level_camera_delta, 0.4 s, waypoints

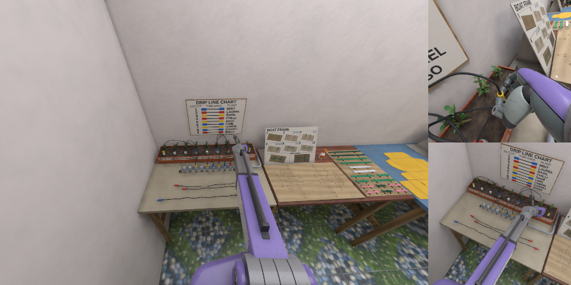R 195 777 854, -32 68 65, 94 15 30, 0, tips 17 38 104, 19 60 104, 7 32 69, -8 28 63, -17 31 55. Base. Camera 893, 0 65 76, 100 0 0

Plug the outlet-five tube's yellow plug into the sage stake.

R502502496502500494501t502511494i501490494m500501500r499500500l501500502 B501500500
